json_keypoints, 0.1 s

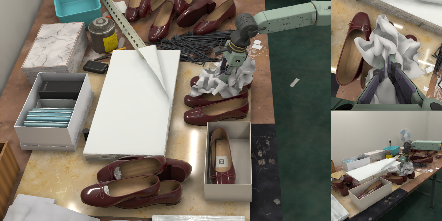R 850 -230 100, 34 2 -94, 29 -95 9, 4. Camera 807 1380 1465, 13 -72 -68, -99 -8 -9
{"arm": {"points": [809.5, -232.3, 213.0, 846.7, -219.1, 99.0, 853.7, -241.8, 101.2]}}

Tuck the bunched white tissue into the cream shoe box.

{"arm": {"points": [809.0, -232.1, 223.8, 846.1, -218.0, 109.8, 854.3, -242.9, 112.4]}}
